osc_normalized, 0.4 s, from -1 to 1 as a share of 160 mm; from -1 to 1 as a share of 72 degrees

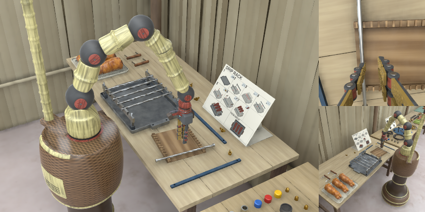R 428 -295 100, -1 1 -100, 45 89 0, 27. Base. Camera -868 -1259 1462, 61 53 -58, 66 -75 0

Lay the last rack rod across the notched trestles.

[-0.050, -0.149, -0.159, 0.001, -0.001, -0.006, 0.60, 0.000, 0.000, 0.000]
